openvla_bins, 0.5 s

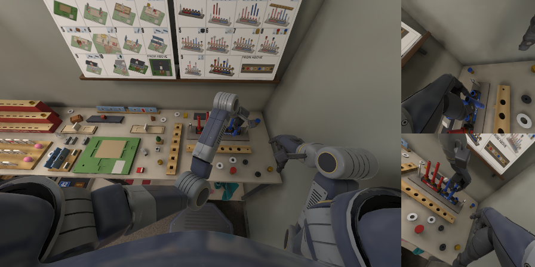R 282 81 510, 0 56 83, 3 -83 56, 72, tips 15 -12 123, 15 106 124, 6 43 74, -10 40 67, -22 39 60. L 182 -36 653, 0 56 83, -77 53 -36, 3, tips 15 -35 124, 16 -60 125, 7 -45 62, -10 -43 56, -22 -42 51. Base. Camera 700, 0 -56 -83

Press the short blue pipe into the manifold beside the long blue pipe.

128 128 128 128 128 128 190 128 128 128 128 128 128 128 128 128 128 128 128 128 128 128 158 91 165 128 132 135 0 128 128 128 128 128 128 128 128 128 128 128 128 128 128 128 128 128 128
